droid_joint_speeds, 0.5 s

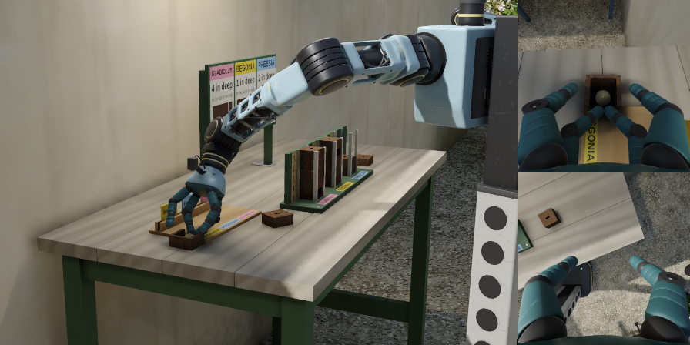R joints 83 103 -65 135 -84 89 -58, 353 -369 239, 25 0 -97, 1 -100 0, 69, tips 19 -43 131, 19 43 131, -19 92 115, -19 -92 115. L joints 61 98 -94 95 -127 72 32, 269 686 34, -19 58 -79, 95 32 1, 69, tips 19 42 131, 19 -42 131, -19 -8 131, -19 8 131. Torso joints 702. Base. Camera -868 1554 498, 71 -66 -24, -68 -73 0

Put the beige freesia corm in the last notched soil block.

[0.00, 0.00, 0.00, 0.00, 0.00, 0.00, 0.00, 0.38, 0.000, 0.000, 0.000, 0.000, 0.000, 0.000, 0.000, 0.000, 0.000, 0.000, 0.000, 0.000, 0.01, 0.03, 0.02, -0.02, 0.08, -0.03, -0.08, 0.38, 0.000, 0.000, 0.000, 0.000, 0.000, 0.000, 0.000, -0.005, -0.002, 0.000, -0.002, 0.000, 0.000, 0.000, 0.000, 0.000]
